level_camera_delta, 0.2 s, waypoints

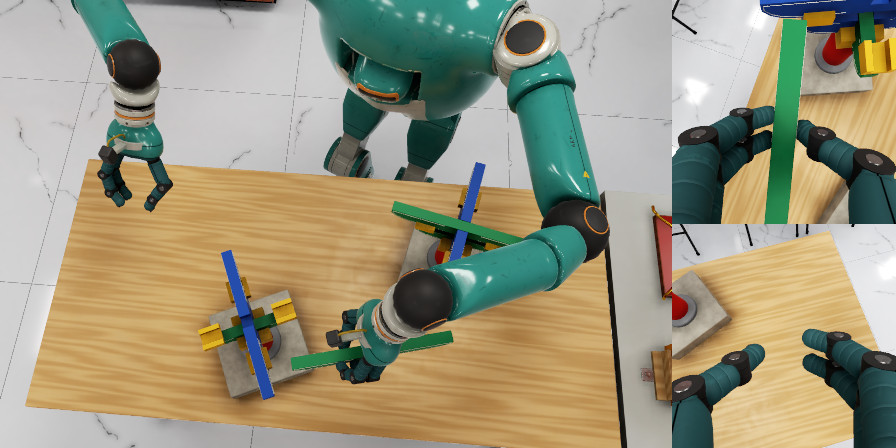R -343 925 410, -18 81 -55, -95 0 30, 30, tips 0 -25 145, 12 23 147, -12 23 146. L 9 926 150, -38 92 -13, -22 5 97, 12, tips 0 16 144, 12 -13 146, -12 -14 146. Base. Camera 1168, -1 93 37, 100 1 0

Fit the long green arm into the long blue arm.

R500500500500500500501t500500500i500500500m500500500 L451479511499495500488t500481491i500516493m500515494 B500500500
